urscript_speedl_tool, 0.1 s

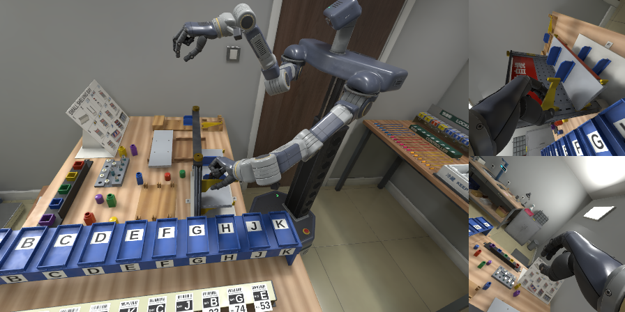R -154 218 817, -51 86 -1, -83 -49 -27, 14, tips 15 33 124, 23 62 125, 6 62 125, -10 40 66, -21 39 59. L -16 540 543, -63 78 -6, 15 5 -99, 16, tips 15 -31 124, 24 -62 125, 7 -63 125, -9 -40 65, -21 -38 59. Base. Camera 1610, 6 61 79, 100 -10 0

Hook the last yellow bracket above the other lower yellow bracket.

speedl(in_tool([0.000, 0.000, 0.000, 0.00, 0.00, 0.00]), a=5) # right
rq_move(210) # right
set_thumb([0.000, 0.000, 0.000]) # right
set_index([0.000, 0.000, 0.000]) # right
set_middle([0.000, 0.000, 0.000]) # right
set_ring([0.000, 0.000, 0.000]) # right
set_little([0.000, 0.000, 0.000]) # right
speedl(in_tool([-0.016, -0.002, -0.100, 0.00, 0.00, 0.00]), a=5) # left
rq_move(212) # left
set_thumb([0.000, 0.000, 0.000]) # left
set_index([0.000, 0.000, 0.000]) # left
set_middle([0.000, 0.000, 0.000]) # left
set_ring([0.000, 0.000, 0.000]) # left
set_little([0.000, 0.000, 0.000]) # left
set_base([0.000, 0.000, 0.00])
